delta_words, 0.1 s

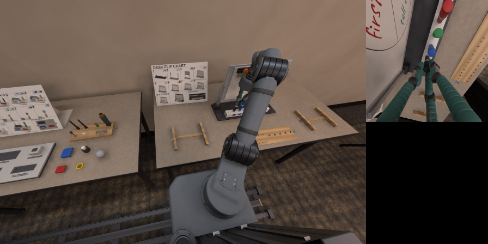R 374 593 620, -1 100 4, 94 3 -34, 18. Base. Camera 734, 0 79 61, 100 0 0

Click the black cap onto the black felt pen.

R away 1 tipaway 1 open 11 B500500500
